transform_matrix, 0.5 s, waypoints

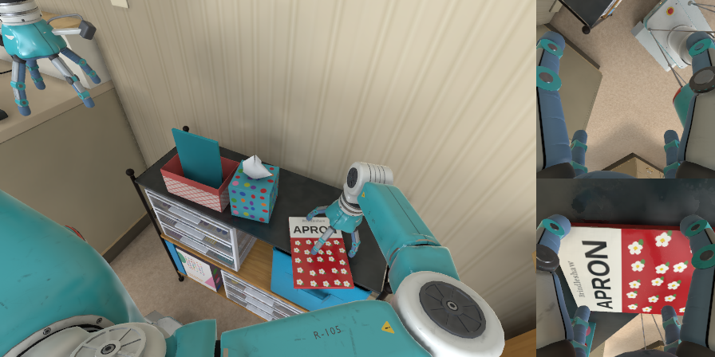R 505 -380 778, -3 17 -98, -96 28 8, 122, tips 0 -68 123, 68 0 124, 0 68 124, -68 0 124. L 344 177 1101, 0 0 -100, 0 -100 0, 126, tips 0 73 123, 73 0 123, 0 -73 123, -73 0 123. Camera 90 -397 1359, 64 31 -71, 45 -89 2
right matrix: -0.290 -0.956 -0.035 0.505 -0.945 0.280 0.170 -0.380 -0.153 0.082 -0.985 0.778; gripper: 0.122; thumb: 0.000 -0.068 0.123; index: 0.068 0.000 0.124; middle: 0.000 0.068 0.124; ring: -0.068 0.000 0.124
left matrix: 1.000 -0.001 -0.003 0.344 -0.001 -1.000 0.000 0.177 -0.003 0.000 -1.000 1.101; gripper: 0.126; thumb: 0.000 0.073 0.123; index: 0.073 0.000 0.123; middle: 0.000 -0.073 0.123; ring: -0.073 0.000 0.123

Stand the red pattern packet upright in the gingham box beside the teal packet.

right matrix: -0.182 -0.980 0.076 0.494 -0.914 0.197 0.355 -0.393 -0.363 -0.005 -0.932 0.790; gripper: 0.089; thumb: 0.000 -0.053 0.123; index: 0.046 0.000 0.123; middle: 0.000 0.047 0.123; ring: -0.047 0.000 0.123
left matrix: 1.000 -0.001 -0.002 0.344 -0.001 -1.000 0.001 0.178 -0.002 -0.001 -1.000 1.102
